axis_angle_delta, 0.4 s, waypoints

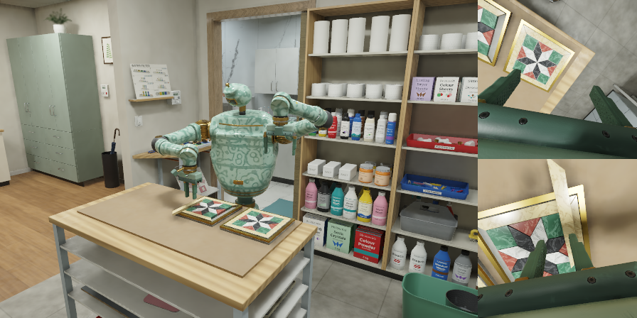R 505 -134 978, 1 0 -100, -31 -95 0, 36. L 481 285 1218, 0 0 -100, 0 100 0, 110. Base. Camera 1872 508 1555, -93 -27 -26, -28 96 0

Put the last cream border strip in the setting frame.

right position: 0.1 -2.4 0.4; rotation: 0.20 0.98 -0.07 0.6
left position: 0.0 0.0 0.0
base: 0.0 0.0 0.0
